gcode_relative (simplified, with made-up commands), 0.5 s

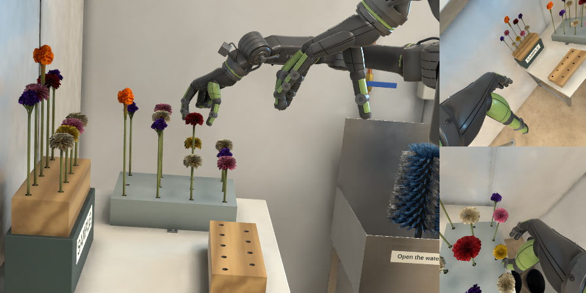R 566 -434 224, 19 20 -96, 70 -71 0, 53, tips 15 13 124, 23 81 125, 6 81 125, -10 40 66, -21 39 60. L 532 335 427, 0 0 -100, -87 50 0, 96, tips 15 12 123, 21 -106 124, 4 -106 125, -13 -107 122, -28 -104 102. Base. Camera 906 1318 631, -21 -94 -26, -98 20 8

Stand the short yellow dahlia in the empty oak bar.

T1 G91 G1 X5.5 Y13.0 Z-48.7 A-0.9 B1.4 C-0.5 S50.8
T1 M100 (thumb) -0.2 1.1 0.0
T1 M100 (index) 0.0 -1.2 0.0
T1 M100 (middle) 0.0 -1.1 0.0
